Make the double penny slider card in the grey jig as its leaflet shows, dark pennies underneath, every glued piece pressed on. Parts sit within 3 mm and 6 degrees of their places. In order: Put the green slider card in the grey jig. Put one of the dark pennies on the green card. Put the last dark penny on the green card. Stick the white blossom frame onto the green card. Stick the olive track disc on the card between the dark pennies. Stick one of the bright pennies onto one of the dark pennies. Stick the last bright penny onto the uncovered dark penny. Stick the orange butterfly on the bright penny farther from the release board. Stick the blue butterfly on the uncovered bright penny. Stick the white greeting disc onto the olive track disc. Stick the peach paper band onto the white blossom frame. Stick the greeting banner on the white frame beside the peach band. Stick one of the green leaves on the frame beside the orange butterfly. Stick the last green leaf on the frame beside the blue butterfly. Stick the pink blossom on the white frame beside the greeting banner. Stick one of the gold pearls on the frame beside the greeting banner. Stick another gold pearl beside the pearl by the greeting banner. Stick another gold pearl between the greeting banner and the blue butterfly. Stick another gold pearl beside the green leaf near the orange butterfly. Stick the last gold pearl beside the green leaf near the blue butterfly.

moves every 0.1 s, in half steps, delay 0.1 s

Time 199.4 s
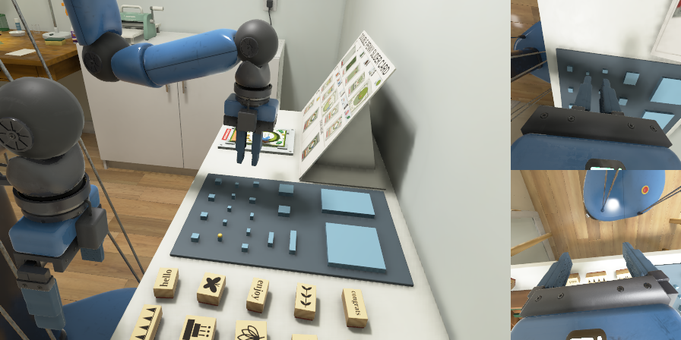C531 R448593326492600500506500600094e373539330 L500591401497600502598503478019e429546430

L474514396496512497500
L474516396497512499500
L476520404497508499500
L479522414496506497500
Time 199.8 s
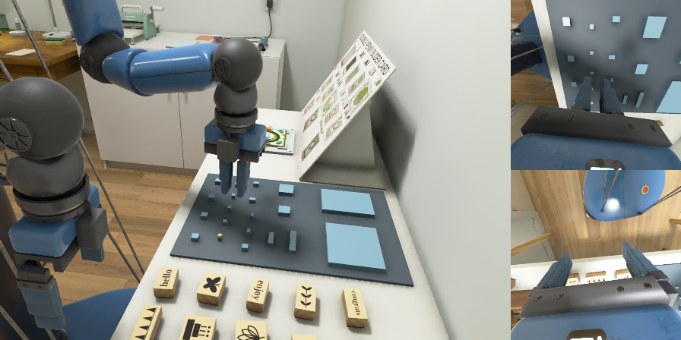C531 R447593326492600500506500600094e373539330 L494594378499600501595502470019e431545424

L484526436496506497500
L490528460
L495524482
L499518494
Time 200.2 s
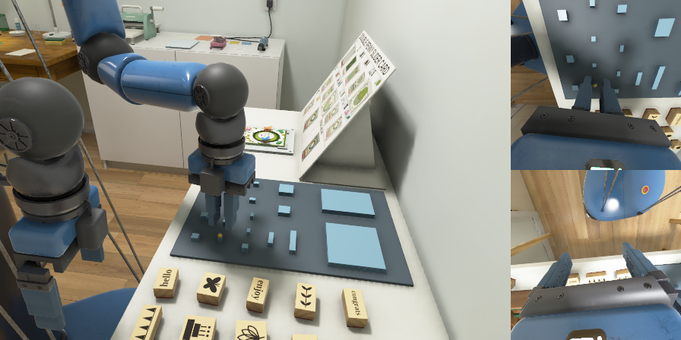C531 R448593326492600500506500600094e373539330 L491600366500600500594500467019e432544421

L500514500
L500510500
hold
hold
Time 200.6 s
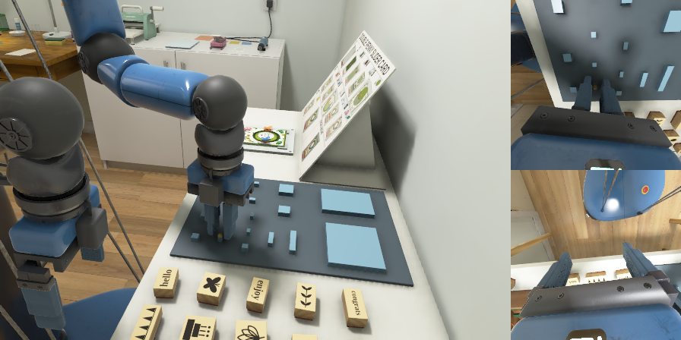C531 R448593326492600500506500600094e373539330 L491603366500600500594500467019e432544421

hold
L500500500500500500481
hold
hold
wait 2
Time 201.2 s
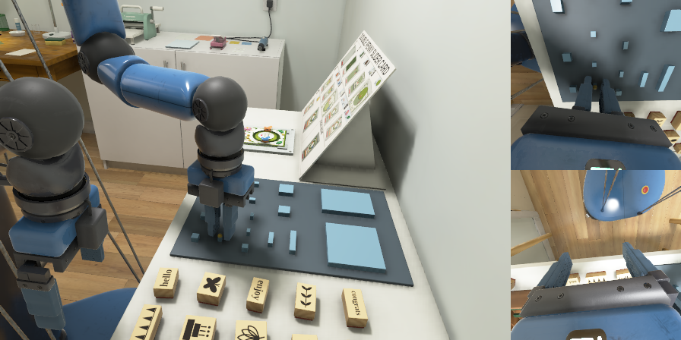C531 R448593326492600500506500600094e373539330 L491603366500600500594500467007e432544421

hold
hold
hold
L504478512
L508456528501500502500
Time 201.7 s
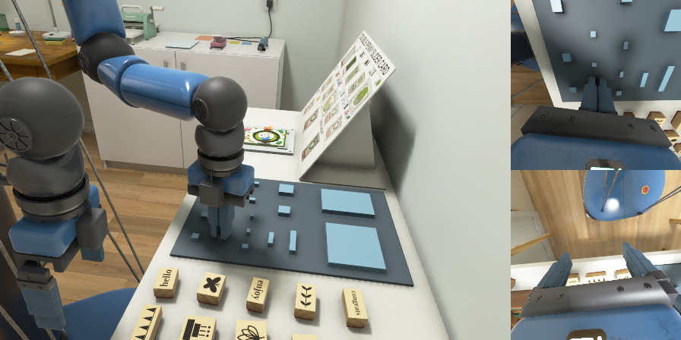C531 R448593326492600501506500600094e373539330 L491601367500600500594500467006e432544421

L516456552502500504500
L523466574505500504500
L528476587505500504500
L532484594502500504500
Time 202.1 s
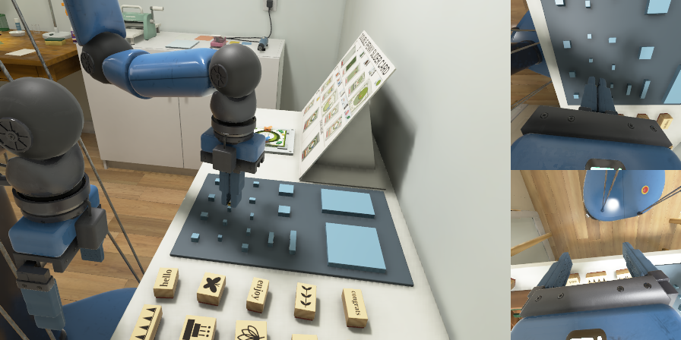C531 R448593326492600501506500600094e373539330 L496593382497600501594503467006e432545425

L533488596502500504500
L531490597502500504500
L530492595502500504500
L531494597
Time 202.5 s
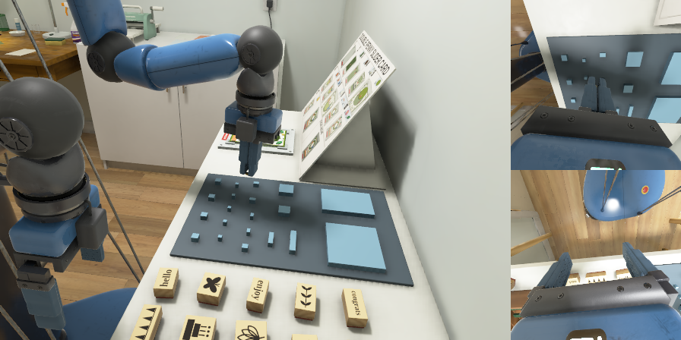C531 R448593326492600501506500600094e373539330 L503590403494600501594506467006e433545430

L533496596500500500500
L533498596
L533502596500500500500
L534506595499500498500
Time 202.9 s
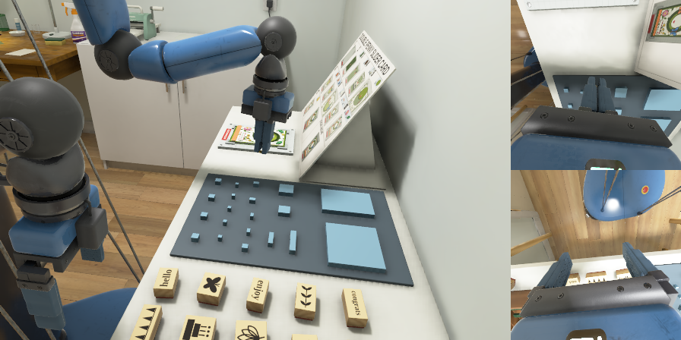C531 R448593326492600501506500600094e373539330 L510590425494600500594506467006e436545434

L536510594498500496500
L534512595500500496500
L534514595502500495500
L533518593502500495500
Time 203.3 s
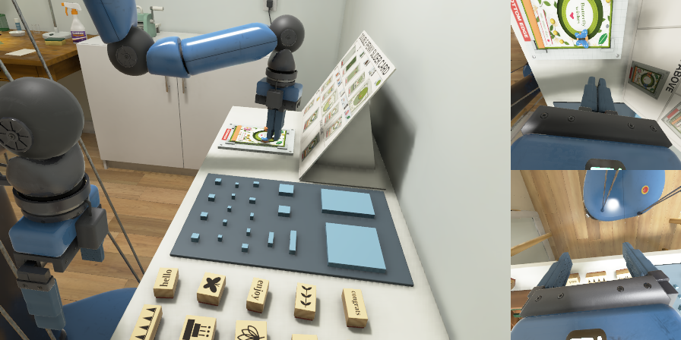C531 R448593326492600501506500600094e373539330 L518593446496600499594503467006e441543438

L531522585502500495500
L528524574502500495500
L521528552
L512530532
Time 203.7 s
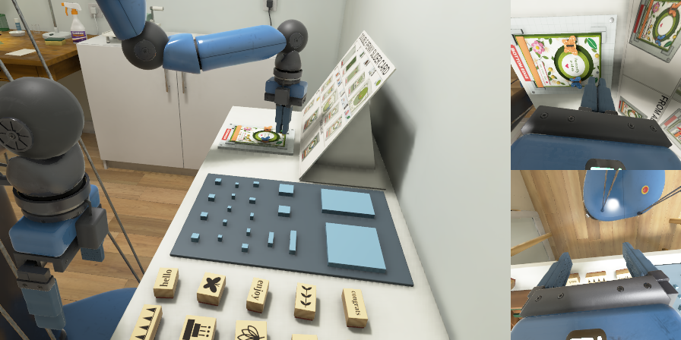C531 R448593326492600500506500600094e373539330 L523598462499600499594501467006e446541443

L506526515
L502520504
L500514500
L499508498
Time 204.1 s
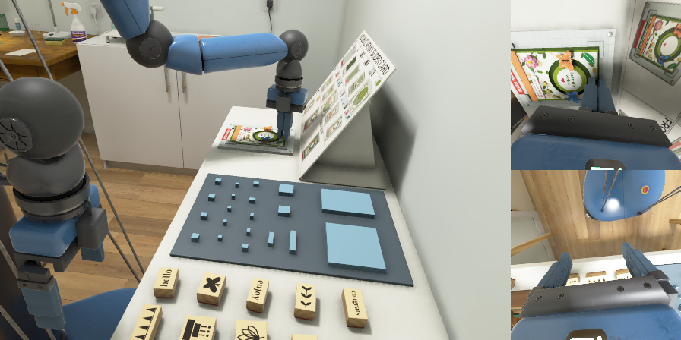C531 R448593326492600500506500600094e373539330 L524603464499600500594501467006e447541444

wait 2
L500500500
hold
L500500500499500498510
L500500500499500498507
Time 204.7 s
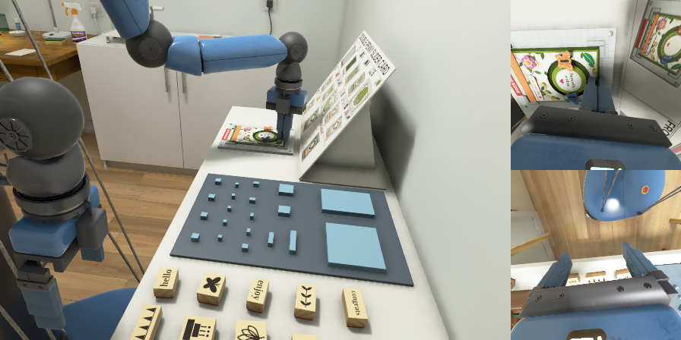C531 R448593326492600500506500600094e373539330 L524604463500600500594500467006e447541444

hold
hold
hold
hold
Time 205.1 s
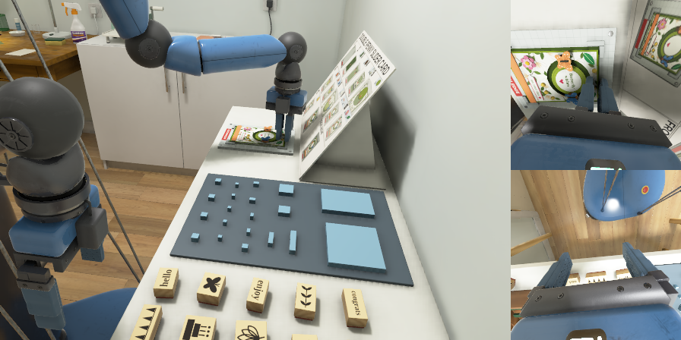C531 R448593326492600500506500600094e373539330 L524604463500600499594500467013e447541444

L500498500
L500492500
L502488499
L510492497
L519498492
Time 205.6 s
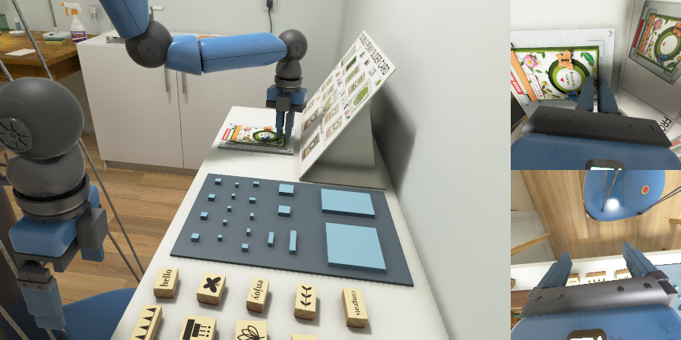C531 R447593326492600500506500600094e373539330 L525602463500600499594500467013e447541444

L513506495
L506508499
hold
hold
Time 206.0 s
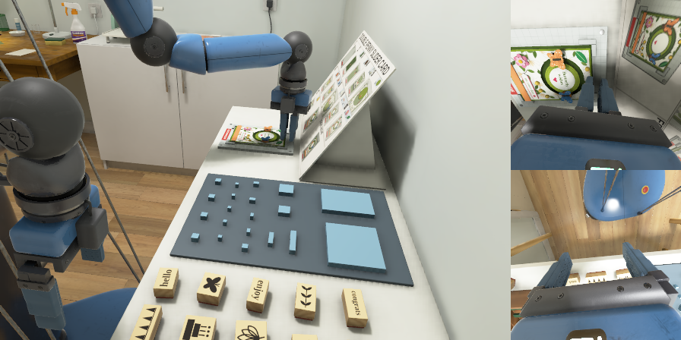C531 R448593326492600501506500600094e373539330 L527603463500600499594500467014e449540444

hold
L500478500500498500540
L496454502500496500540
L480446509500490500540
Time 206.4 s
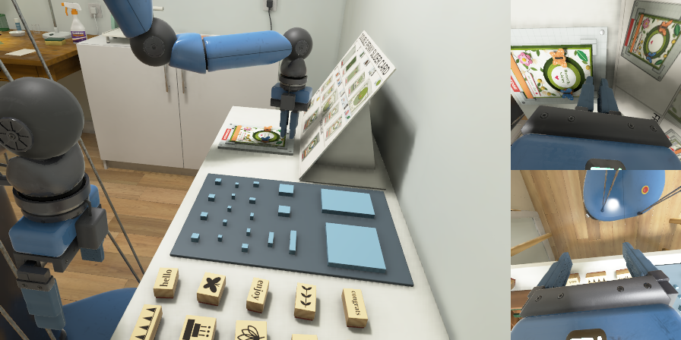C531 R448593326491600500506500600094e373539330 L527598463500600499595500469013e449540444

L459450517500482500540
L442468526500478500540
L431488532501480502540
L438498528501484502540
